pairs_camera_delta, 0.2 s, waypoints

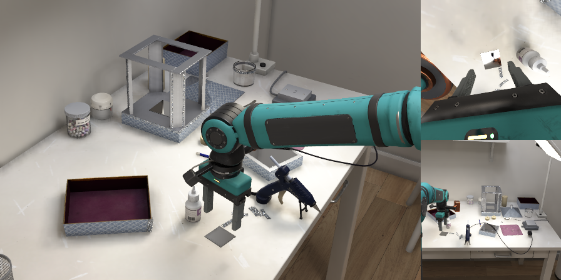R 26 164 1386, -4 84 55, -73 -40 56, 72. Camera 1714, 4 -84 -54

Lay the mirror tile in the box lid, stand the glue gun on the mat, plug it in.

position x=-3 y=+26 z=+19 rotation rx=-0.3 ry=-0.1 rz=-0.1
